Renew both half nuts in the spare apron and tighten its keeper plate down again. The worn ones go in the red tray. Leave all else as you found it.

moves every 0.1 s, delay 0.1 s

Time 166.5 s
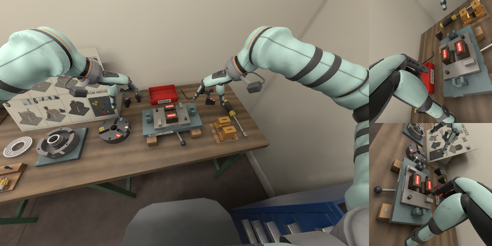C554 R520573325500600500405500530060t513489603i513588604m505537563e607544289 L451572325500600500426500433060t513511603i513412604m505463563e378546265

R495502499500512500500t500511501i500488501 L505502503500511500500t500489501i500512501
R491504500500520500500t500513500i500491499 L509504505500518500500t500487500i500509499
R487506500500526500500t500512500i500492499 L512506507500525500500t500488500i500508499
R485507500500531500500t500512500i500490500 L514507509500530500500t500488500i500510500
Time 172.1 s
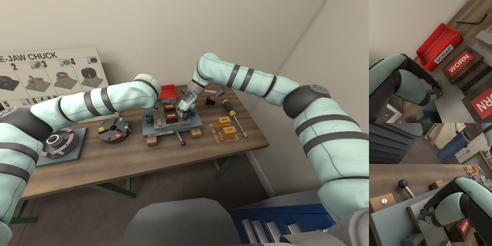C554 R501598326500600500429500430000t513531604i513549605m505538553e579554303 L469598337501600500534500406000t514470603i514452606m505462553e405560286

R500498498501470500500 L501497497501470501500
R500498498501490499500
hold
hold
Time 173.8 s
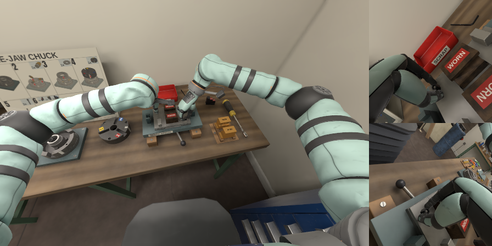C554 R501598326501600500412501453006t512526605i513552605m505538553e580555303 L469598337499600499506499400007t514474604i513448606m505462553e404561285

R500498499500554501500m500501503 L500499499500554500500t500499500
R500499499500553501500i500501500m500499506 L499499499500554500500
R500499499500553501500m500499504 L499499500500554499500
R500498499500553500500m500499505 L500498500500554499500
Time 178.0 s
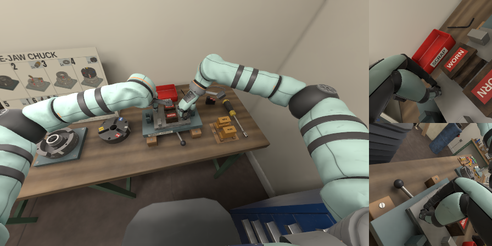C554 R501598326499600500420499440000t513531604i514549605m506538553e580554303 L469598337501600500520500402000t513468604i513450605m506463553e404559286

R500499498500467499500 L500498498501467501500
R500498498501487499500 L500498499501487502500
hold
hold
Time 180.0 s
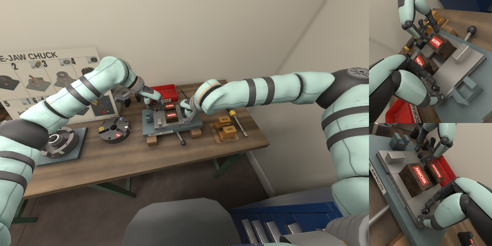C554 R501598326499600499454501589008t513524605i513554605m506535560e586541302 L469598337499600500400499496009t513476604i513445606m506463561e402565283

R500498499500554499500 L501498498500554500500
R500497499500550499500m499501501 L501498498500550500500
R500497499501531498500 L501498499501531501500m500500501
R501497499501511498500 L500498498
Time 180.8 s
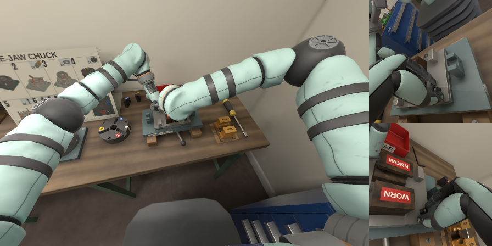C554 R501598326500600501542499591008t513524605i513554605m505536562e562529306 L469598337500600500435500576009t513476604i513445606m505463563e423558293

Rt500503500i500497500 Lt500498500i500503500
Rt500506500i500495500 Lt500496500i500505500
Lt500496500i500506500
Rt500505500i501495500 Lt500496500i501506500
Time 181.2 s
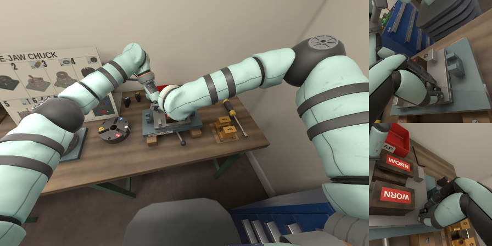C554 R501598326500600500542500591004t513527605i513551605m505536562e562529306 L469598337499600500435500576005t513474604i513448606m505463563e423558293

Rt500505500i501495500 Lt500496500i501506500
Rt500502499i500498499 Lt500501500i501506500
Rt501506498i501494498m500500499 Lt500498500i500504499
Rt501510496i502490496m500500497 Lt501494498i501507497m500500498
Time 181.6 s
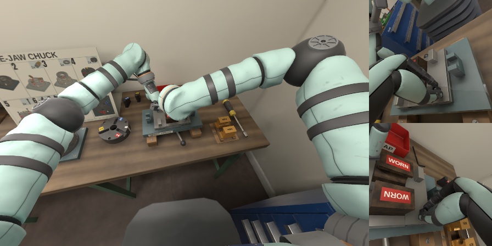C554 R501598326500600500541500591001t513530605i513549606m505536562e562529306 L469598337499600500435500576002t513473605i514452607m505463563e423558293

Rt501511496i502489496 L500499499t501489496i502510495m500500497
Rt501511496i502489496m500500497 Lt501488496i502510495
R499499499500497500500m500500497 L500499499500497500500m500500497
R499499499500478500500 L500499499500479500500t501490497m500500497
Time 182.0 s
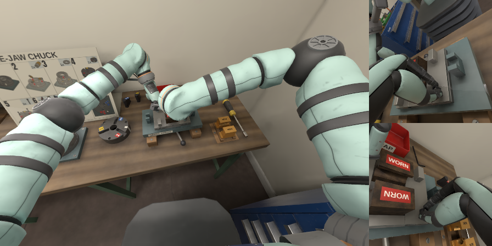C554 R501598326500600500541500591000t513531604i514548605m505536559e562530306 L469598337499600500434500575000t513471604i514453606m505463560e423558293

R500499498500459500500m500500497 L500498499501459500500
R500499498500451500500 L500498498501450500500m500500497
R500499498500449500500 L499498498500449499500
R500499498500448501500m500500498 L499498499501449499500
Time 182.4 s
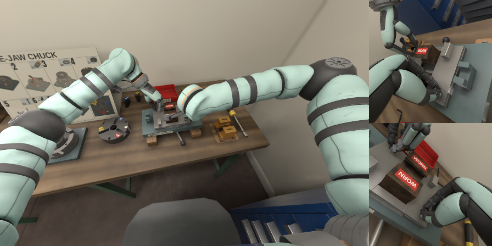C554 R501598326500600500482500598000t512532604i514549605m505537556e576539305 L469598337498600500403498524000t512471604i514453605m505463557e409563288

R500499498500448501500 L499498499501449499500m500500498
R500499498500448501500 L499498498501449499500e478501484
R500499498500449500500t503509497m500501498 L499498498500449499500
R500499499500449500500 L499498498500449499500t503491497m500499498
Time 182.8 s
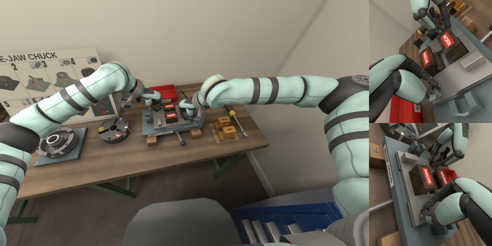C554 R501598326501600500417501556000t512532604i514550606m505537555e592545299 L469598337499600500414499449000t512470604i514453605m505463554e396565279

R499499499500449501500 L500499498501449500500
R499499498499449501500 L500498499501448500500
R500498498500448500500 L499498499501448500500
R500498497500448500500 L499498498501448500500
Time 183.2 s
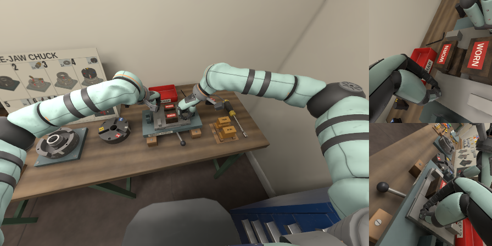C554 R501598326500600500402500482000t513531604i514549605m505538553e590550300 L469598338500600499476499403000t512470604i514452606m505462553e396561280

R499499497500449500500 L500498498500448500500
R500499497500449500500 L500498498500449501500
R500498497501452500500 L500497497501452502500
R500498498501470499500 L500497497501470502500
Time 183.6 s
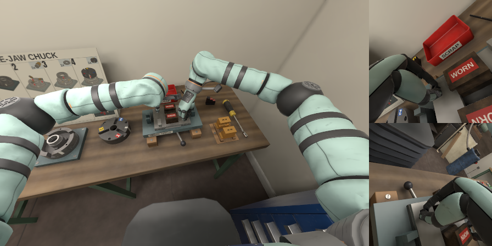C554 R501598326499600500443499418000t513531604i514548605m505538553e574553305 L469598337501600500551499414000t513470604i514452606m505462553e409555289

hold
hold
hold
L500498498500500500500
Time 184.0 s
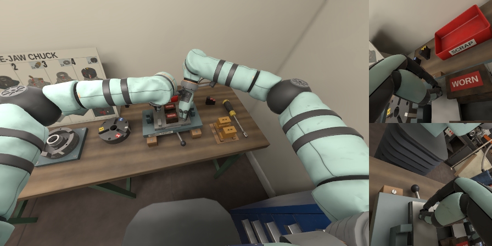C554 R501598326500600500458500409000t513530604i514548605m505538553e567552306 L469598337500600500565501424000t514470604i514452606m505462553e415549292

hold
Rt503511496i501490496
R501498498500500500500
L500498498500500500500
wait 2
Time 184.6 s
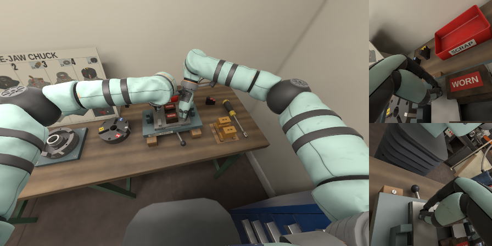C554 R501598326499600500459499409000t513530604i514548605m505538553e567552306 L469598337500600501565500424000t514470604i514452606m505462553e415550292

hold
Rt503511497i501491497 Lt501493498
R500499498501503499500t501505499i500495499 L501498498500502500500t500497499i500506498
R500499498500506499500t500499500i501500500 L501498498500506501500t500501500i500499500
R501498498500514500500i500501500 L500498497500514501500
R501499498500525500500t500499500i500502500 L500498497499525500500t500502500i500499500
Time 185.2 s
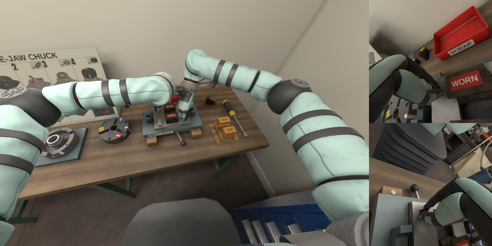C554 R501598326500600500455500411001t513529605i513548605m505538553e568553306 L469598338500600501562501421001t514470604i514451606m505462553e414550292

R501499498500538500500t501499500i500502500 L500498498499538500500t500502500i500499500
R500498499500549500500t501497500i500504500 L500499499500548500500t500504500i500498499
R500498499500553500500 L500499498500553500500t500502500i500498499
R501499499500554500500m500500501 L500498498500554500500i500498499
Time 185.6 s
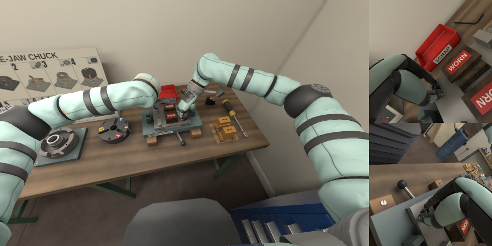C554 R501598326500600500415500448005t513527605i514551605m505538553e581554303 L469598337499600499512499401005t514473604i514448606m505462553e403559285

R500499499501554500500i499502500m500500503 L500498499500554499500
R500498499501554500500t499499500m500498506 L499499500500554499500i500498500m500501502
R500498498500553501500m500499504 L499499500500554499500t499501500i499499500m500501505
R500498498500553501500 L499499500499554499500
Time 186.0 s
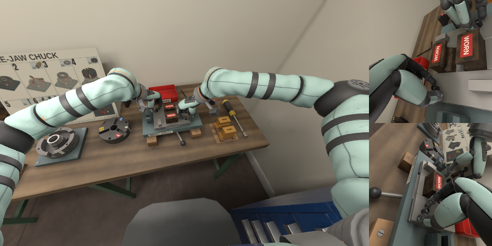C554 R501598326501600500404501528008t513525605i513554605m505537556e592546299 L469598337499600500435499424007t514474604i514446605m505462553e394563279

R500498500500554501500m500500502 L500498500500554500500t499502500
R499498501501555501500 L501498499500554500500m500500502
R499498500501555500500e459485516 L501499499500554500500m500500502
R500498499500554499500m500500502 L501498499500554500500
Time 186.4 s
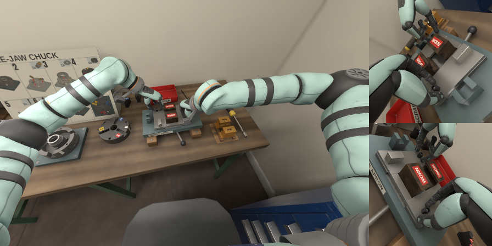C554 R501598326499600499455501589008t513525605i513554605m505536559e586542302 L469598338499600500400499496008t513475604i513445605m505463558e401565283

R500498500500554499500 L501498498500554500500m500500502
R500497499501550498500m500500502 L501497498500550500500m500500502
R501497498501531498500 L500498498500531501500
R501497499500511499500 L500498498m500500502
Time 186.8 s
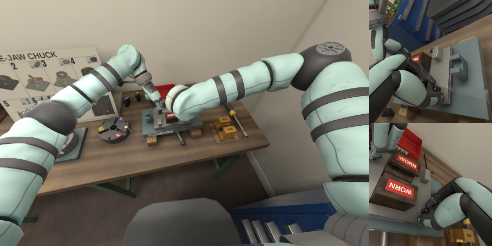C554 R501598326499600500532501595008t513525605i513554605m505536561e565531306 L470598337501600500428501570008t513476604i513445605m505464560e420559292

R500498499m500501501 Lm500500502
hold
Rt500503500i500497500 Lt500499500i500502500
Rt500505500i500495500 Lt500497500i500504500
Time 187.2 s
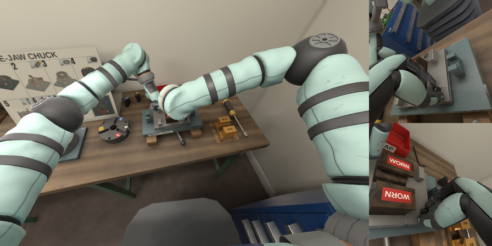C554 R501598326500600500541500591008t513525605i513554605m505536562e562529306 L469597337500600500435500576008t513476604i513445605m505464562e423558293

Rt500505500
Rt500505500i501495500 Li500504500
Rt500505500i501494500 Lt500498500i501504500
Rt500505500i500499500 Lt500498500i501504500
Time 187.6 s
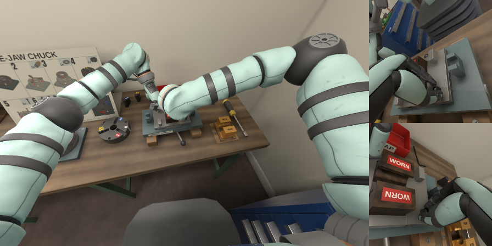C554 R501598326500600500541500591002t513529605i513550606m505537562e562529306 L469597337500600500435500576004t513473604i513449605m505464562e423558293

Rt500503499i500495499 Lt500497500i501504500
Rt500507497i501491496m500500498 Lt500502500i500504500
Rt501510496i502487495m500500497 Lt500499500i500503499
L500499499500501500500t501494498i501506497m500500498
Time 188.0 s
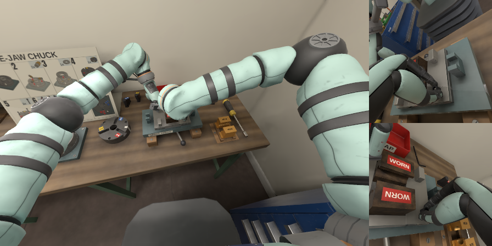C554 R501598326500600500541500591000t513531605i513549606m505537562e562529306 L469597337500600500435500576002t513472604i514452606m505464562e423558293

Rt501510496i502489496m500500497 Lt501490497i502510496m500500497
hold
R500498498500497500500m500500497 L500498498501496500500m500500497
R500498498500479500500 L500498498501478500500i501510496m500500497
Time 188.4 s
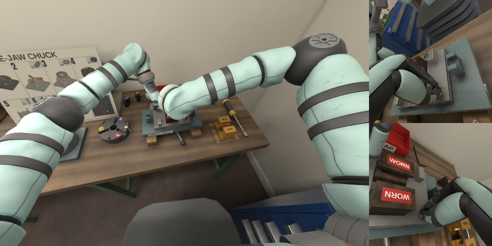C554 R501598326500600500541500591000t513531604i513549606m505537558e562529306 L469598337500600500435500576000t513471604i514453605m505464560e423558293

R500499498500459500500 L500499498500459500500
R500498498500450501500m500500498 L500498499500451500500m500500497
R500498498500449501500 L499498499500449500500
R501499499500449500500e542518486 L499498499501448499500
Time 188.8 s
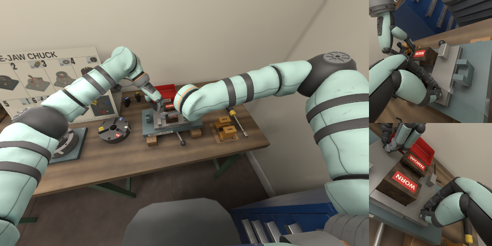C554 R501598326500600499491501600000t513532604i513549606m506537556e577538304 L470598337499600500406499534000t512472604i514454605m505463557e409563288

R500499498500449501500m500500498 L499498499501448499500i501509497m500500498
R500498498500449501500 L499498498501449499500e478499484
R500498498500449501500 L499499498500449499500
R500498499500449501500 L499499498500449499500t502492498m500499498
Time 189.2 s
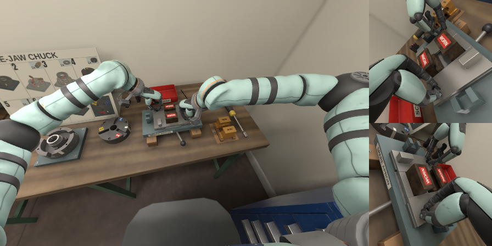C554 R501598326501600500423501564000t512532604i513550606m506537554e591544299 L470598338499600500410499457000t512471603i513453605m505463554e396564280

R500498499499449501500 L499498498501449500500
R499498499499449501500 L499498498501448500500
R499498498500448501500 L500499498500448500500
R499498498501448500500 L499499498500448500500
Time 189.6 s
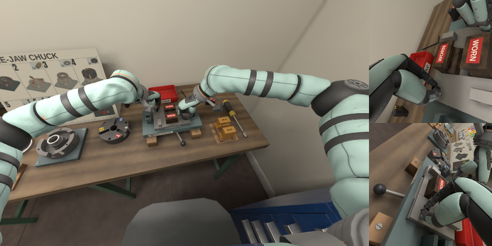C554 R501598326500600499400500491000t512532604i513549606m506537554e590549300 L469598338500600500466499406000t512470603i513452606m505462553e395560281

R499498498500449500500 L499498498501448501500
R500498497500449500500 L500498497501449501500
R500498497501452500500 L500498497501452501500
R499498498501470500500 L500498498501470501500
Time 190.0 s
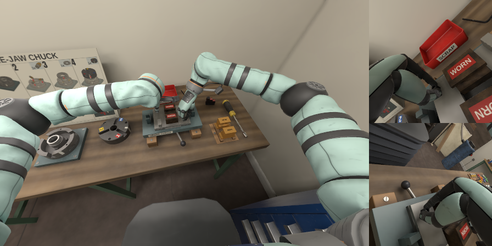C554 R501598326499600499436499423000t512531604i513549605m506537554e574553305 L469598337501600500542500409000t513470604i513452606m505462553e409553289

L500498498500490501500
hold
R500498498 L500498497
R500498498500500499500 L500498498500500500500
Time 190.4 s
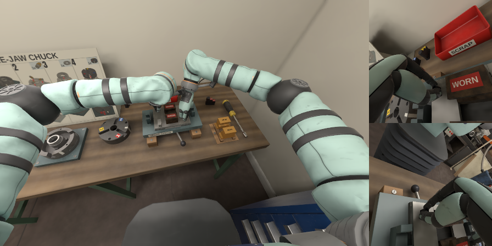C554 R501598326499600500459499409000t513530604i514548605m506537553e567552306 L469598338500600500565500424000t513470604i513452606m505462553e415548292

hold
Lt500494498i502511495
hold
Rt501509498i501491497m500501499 Lt500495498i501509496
R500498498500502500500t501504499i501496499 L500498497500502500500t500497499i500504499
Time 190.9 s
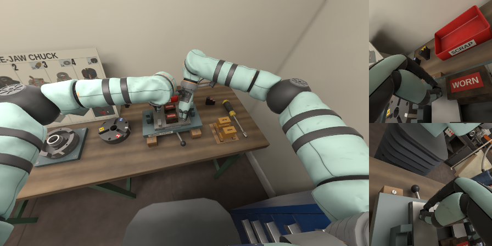C554 R501598326500600500459500409000t513530604i514548605m506537553e567552306 L469598338500600500565500424000t513470604i513453605m505462553e415548292

R501498498500504500500t500499500i500501500m500499500 L501498497500504501500t501500500i500499501
R501498498500512500500m500499501 L501498497500512501500t500501500i500499500
R500498498500522500500t500498500i500502500 L500498498500522500500t500502500i500499500
R500499498501535499500t500498500i499502500 L500499498500535500500t500503500i500499499
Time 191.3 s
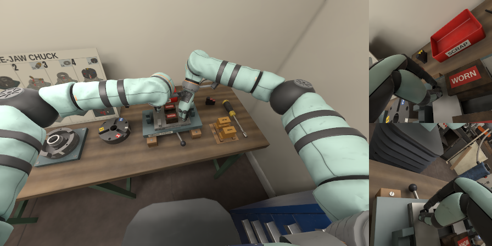C554 R501598326500600499446500416002t513528604i513549605m506537553e569553306 L469598337499600500553501415002t513471604i513449606m505462553e413550291

R500499499501547499500t500497500i499504500 L500499498499547500500t500504500i500498499
R501499499500553500500t501497500 L500499498500553500500t500502500i500498499
R501498499500554501500i500503500m500500501 L500498499500554500500
R501498499501554501500t500499500m500500504 L499498499500554500500
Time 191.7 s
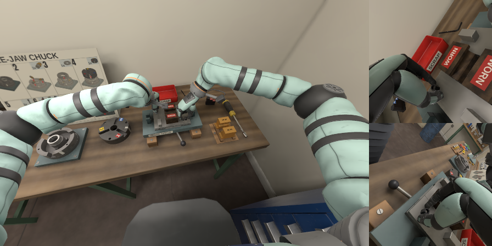C554 R501598326502600500404502472007t513525605i513553605m506537554e584553302 L470598337499600499485499401007t513474604i513447605m505462552e400559284

R500498499501554501500m500500503 L499499500500554499500i500498500m500501502
R500499498500552501500i500501500m500500506 L499499500500553499500t500501501m500500504
R500499499500551500500 L500498500500552499500m500500506
R500498500500553500500m500500504 L500498500499552500500
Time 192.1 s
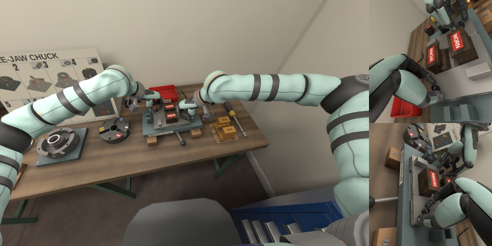C554 R501599326501600499414501550008t513524605i513554605m506536559e593544299 L469598338499600500418499443008t513475604i513445605m505463555e394562279

R499498500501554501500 L500499499500553500500t500501500m500500504
R500498500501554500500m499500502e464487514 L501498499500554500500
R500498500501554499500 L501498499500554500500
R500498499501554499500 L500498498500554500500m500500502
